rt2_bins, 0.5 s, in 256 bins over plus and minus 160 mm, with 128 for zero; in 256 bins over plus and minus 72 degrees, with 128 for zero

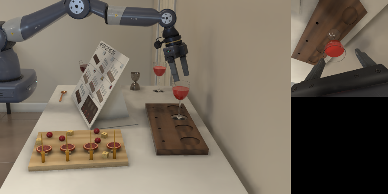R 786 -161 1011, 27 -16 -95, 54 84 1, 88. Base. Camera 536 -1471 1348, 8 95 -31, 100 -8 3

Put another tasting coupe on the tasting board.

0 121 224 157 128 129 145 51 128 128 128
